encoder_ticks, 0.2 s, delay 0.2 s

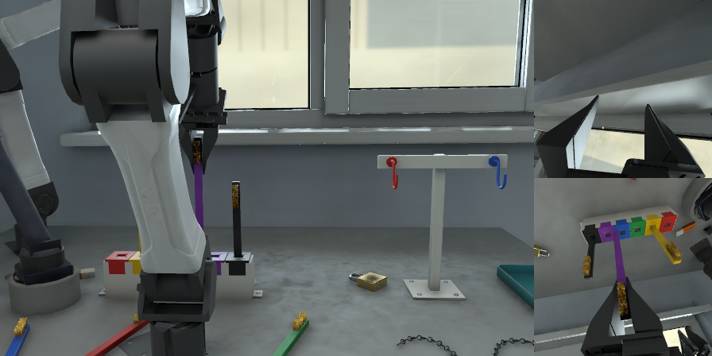R joints 44 -29 107 74 85 -4, 192 -153 210, 27 39 -88, -77 64 5, 11. L joints 0 -12 76 84 89 6, 310 292 292, 52 -2 -85, -8 99 -7, 75. Camera -196 -756 308, 65 74 -16, 75 -66 -1
2553,1723,3263,2889,3013,2006,11,2047,1913,2914,3009,3058,2116,75

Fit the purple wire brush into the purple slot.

2492,1750,3252,2889,3013,2005,1,2047,1913,2914,3009,3058,2116,75
